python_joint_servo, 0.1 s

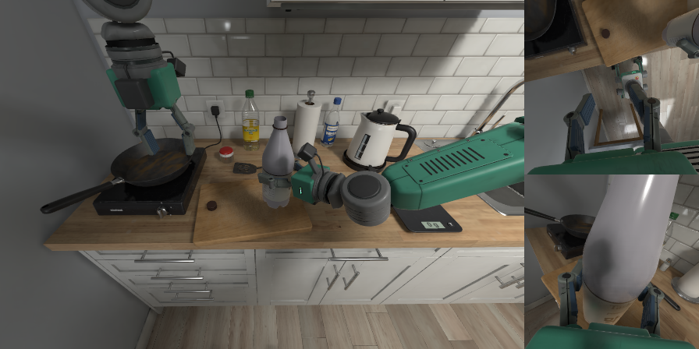R joints 107 36 57 131 -9 45 -68, 495 -30 379, 68 68 -26, 71 -71 0, 70. L joints 150 24 45 108 -40 -69 53, 428 169 489, 1 0 -100, 0 -100 0, 56. Torso joints 413. Base. Head 0 40. Camera 129 -1 675, 76 0 -65, 0 -100 0
right.servo_j([1.863, 0.621, 0.998, 2.280, -0.156, 0.790, -1.189])
right.gripper.move(0.070)
left.servo_j([2.626, 0.413, 0.792, 1.893, -0.697, -1.213, 0.923])
left.gripper.move(0.056)
torso.move(0.413)
base.move(0.000, 0.000, 0.000)
head.move(0.000, 0.699)

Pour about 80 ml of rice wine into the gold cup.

right.servo_j([1.864, 0.620, 0.998, 2.283, -0.156, 0.791, -1.189])
right.gripper.move(0.065)
left.servo_j([2.626, 0.413, 0.792, 1.893, -0.696, -1.213, 0.924])
head.move(0.003, 0.699)
